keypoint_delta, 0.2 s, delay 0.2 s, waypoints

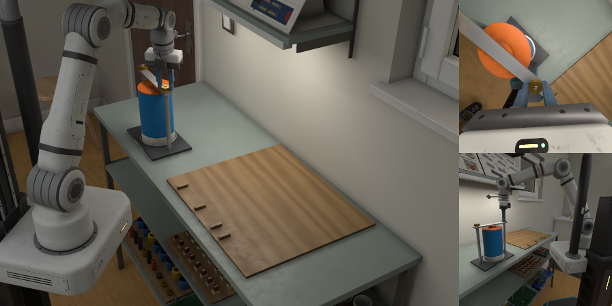R -203 841 1691, 0 100 1, 98 0 -20, 27. Base. Camera 1099, 0 54 84, 100 0 0

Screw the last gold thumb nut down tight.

R500499500492501501508501498 B500500500
